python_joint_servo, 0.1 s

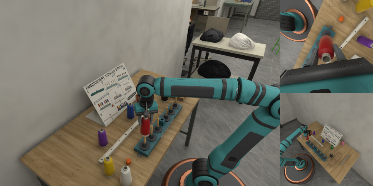R joints -15 -23 118 0 84 65, 413 90 214, 0 -1 -100, 77 63 0, 47. Base. Camera 127 733 883, 37 -74 -57, -89 -45 1
arm.servo_j([-0.254, -0.397, 2.064, -0.007, 1.472, 1.138])
arm.gripper.move(0.047)
base.move(0.000, 0.000, 0.000)

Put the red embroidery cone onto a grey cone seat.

arm.servo_j([-0.254, -0.394, 2.124, -0.007, 1.410, 1.139])
arm.gripper.move(0.037)
